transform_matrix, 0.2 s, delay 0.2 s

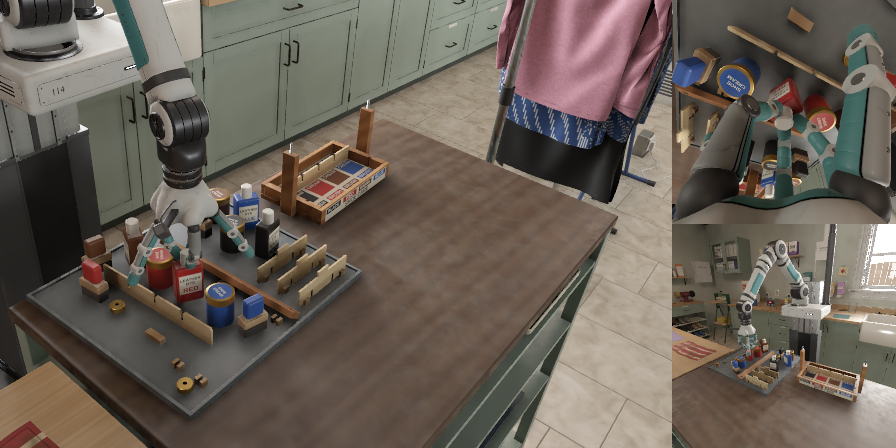R 559 -115 990, 0 0 -100, -89 46 0, 17, tips 0 -16 146, 96 -32 142, 10 13 146, -9 14 146, -98 -32 141. Base. Camera 1215 -725 1683, -43 70 -57, 82 57 9
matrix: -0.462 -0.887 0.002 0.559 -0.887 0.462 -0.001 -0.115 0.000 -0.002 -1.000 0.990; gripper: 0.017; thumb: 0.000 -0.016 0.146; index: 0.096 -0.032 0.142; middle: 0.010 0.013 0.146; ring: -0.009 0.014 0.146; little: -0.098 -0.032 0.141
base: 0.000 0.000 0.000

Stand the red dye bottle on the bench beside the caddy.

matrix: -0.461 -0.887 0.001 0.582 -0.887 0.461 -0.001 -0.052 0.000 -0.001 -1.000 1.050; gripper: 0.002; thumb: 0.000 -0.004 0.139; index: 0.092 -0.030 0.144; middle: 0.004 0.004 0.140; ring: -0.003 0.004 0.140; little: -0.096 -0.031 0.142
